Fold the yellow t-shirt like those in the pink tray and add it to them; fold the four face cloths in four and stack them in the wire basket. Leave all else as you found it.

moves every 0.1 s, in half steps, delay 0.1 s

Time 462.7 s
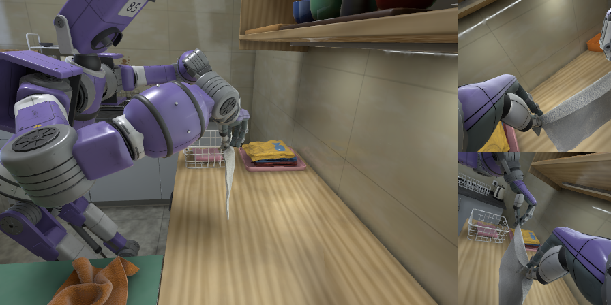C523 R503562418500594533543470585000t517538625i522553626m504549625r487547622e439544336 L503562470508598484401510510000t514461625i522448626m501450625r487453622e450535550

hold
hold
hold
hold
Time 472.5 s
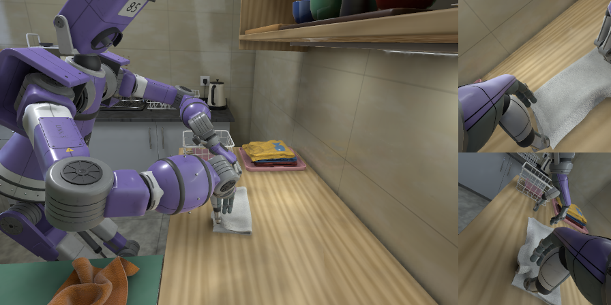C523 R498619415500600503514497599032t515523624i521570625m504571626r488570622e442560343 L500618468492600495401493508065t515493624i521414625m504413625r487413622e451560543

R500468488498514502500 L500472498499526496500
R499474486500516502500 L500476498500530498500e497474517
R501478484500518502500 L502478498500532498500e497472515
R501480484501520504500 L502480500500532498500
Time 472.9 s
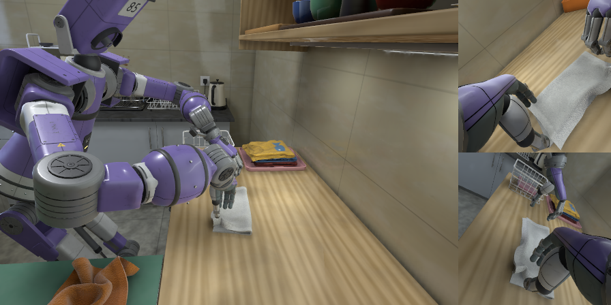C523 R498613412499600501523500597032t515523624i521570625m504571626r488570622e440556340 L500612468495600496404496527065t515493624i521414625m504413625r487413622e450555547

R503480483503520504500 L502480498500530498500
R503480483502518502500 L504482497500530498500
R502480479500518502500 L505480497500530498500
R502480477501520504500 L503480495500530498500
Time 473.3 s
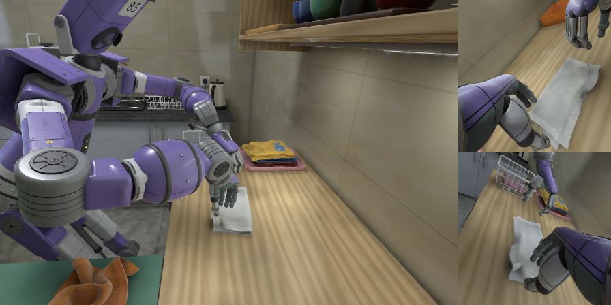C523 R498608409498600502537499593032t515523624i521570625m504571626r488570622e437553337 L500608468496600497413497548065t515493624i521414625m504413625r487413622e449551549

R504482477501520504500 L503482493500532498500
R503482475502520502500 L505484495502532498500
R503482475502518502500 L507486495502530498500
R502482471500520502500 L507486493500532498500
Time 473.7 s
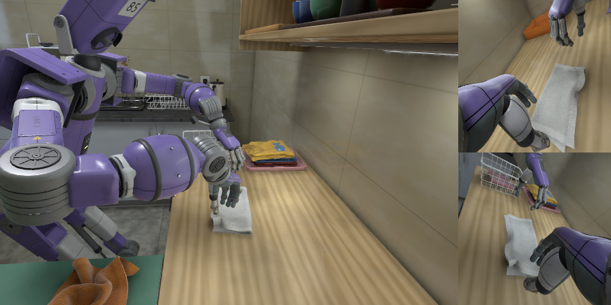C523 R498604404496600503550499587032t515523624i521570625m504571626r488570622e433551334 L501604467497600499426498567065t515493624i521414625m504413625r487413622e449548549

R502484471500518502500 L505488493500532498500
R504486471500518502500 L507490493500532498500e509488492
R504486469503520504500 L509492492500530498500
R504488467503520504500 L508492490500530498500
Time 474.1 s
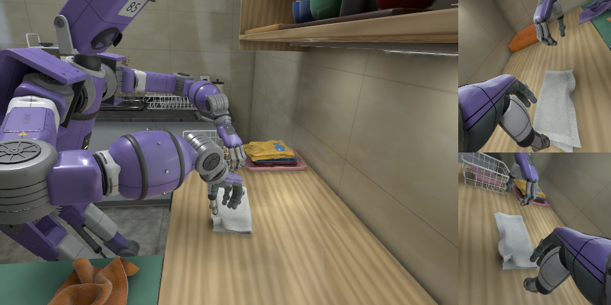C523 R499601398495600505561499579032t515523624i521570625m504571626r488570622e429548332 L502601465498600499444499583065t515493624i521414625m504413625r487413622e450546548

R502490469500518502500 L506494491500530498500
R503492473500514502500 L505496493502526498500
R504494477500512502500 L505498495502520498500
R504494479500512502500 L505498495500518500500
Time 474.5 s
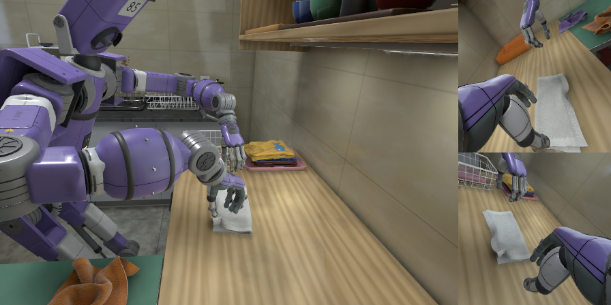C523 R500598391494600507571500570032t515523624i521570625m504571626r488570622e425546330 L504600463499600500462500592065t515493624i521414625m504413625r487413622e453546545

R503496483500510500500 L505500495500514500500
R502498487500506500500 L504500497500510500500
R500500492 L502500498500506500500
hold
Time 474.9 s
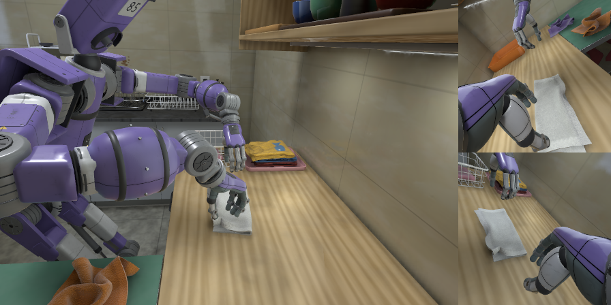C523 R500598388494600507576500565032t515523624i521570625m504571626r488570622e423545329 L505600462500600500472500596065t515493624i521414625m504413625r487413622e454547543

R500500500
hold
L500500500
L502504489500502500500
L504510477500506500500
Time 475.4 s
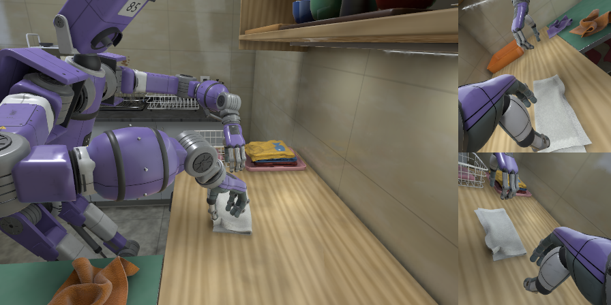C523 R500597387493600507576500565032t515523624i521570625m504571626r488570622e423544329 L505600462500600500473500596065t515493624i521414625m504413625r487413622e454547543

L505516464500508500500
L505522454500512500500
L506530450500514500500e524514455
L506536448500516500500e523516451
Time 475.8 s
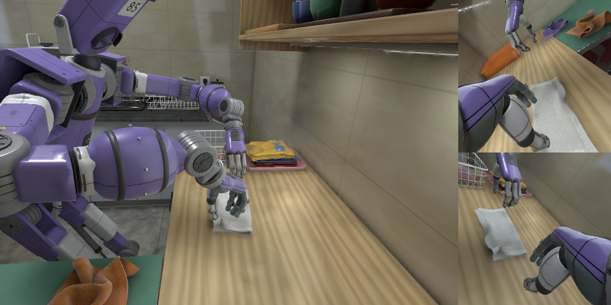C523 R500597387493600507576500565032t515523624i521570625m504571626r488570622e423544329 L506604454499600500481500598065t515493624i521414625m504413625r487413622e458549537

L507542452500518498500
L504548458500518498500
L502556469500518500500
L502558481500516500500
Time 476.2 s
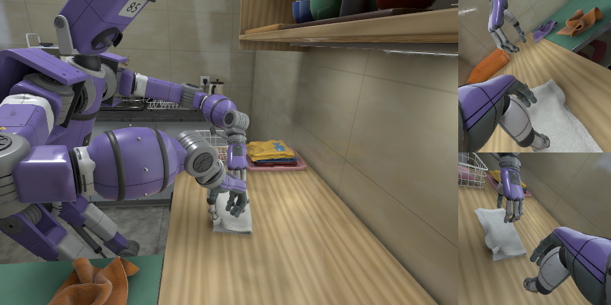C523 R500597387493600507576500565032t515523624i521570625m504571626r488570622e423545329 L507615444500600500495500600065t515493624i521414625m504413625r487413622e462556523

L502558491500510500500
L500556498
L500544500500500498500
L500532500
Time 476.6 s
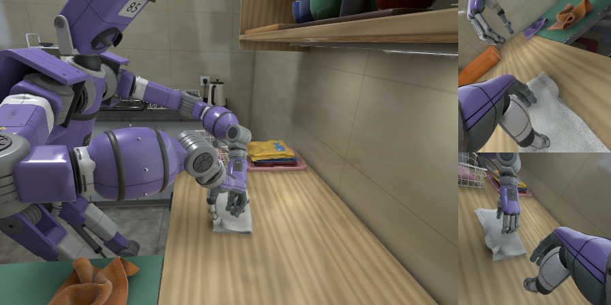C523 R500597387493600507576500565032t515523624i521570625m504571626r488570622e423545329 L508626443499600500500500600065t515493624i521414625m504413625r487413622e462562520

L500514500e502500498
hold
L500504502t500499500
hold
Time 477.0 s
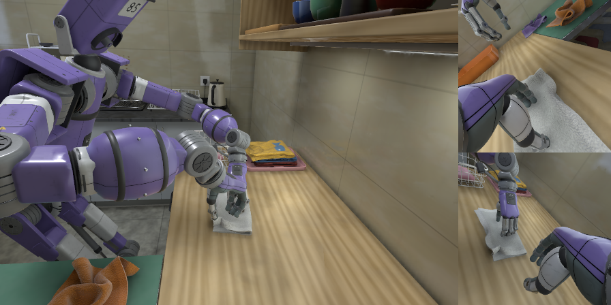C523 R500597387493600507576500565032t515523624i521570625m504571626r488570622e423545329 L508628443500600500500500600065t515494624i521414625m504414625r487413622e462563519

Lt500497500i500503500m500503500r500503500
Lt500495500i500506500m500505500r500505500
Lt500495500r500505500
Lt500495500i500505500m500505500r500505500
Lt500495500i500505500m500505500r500505500
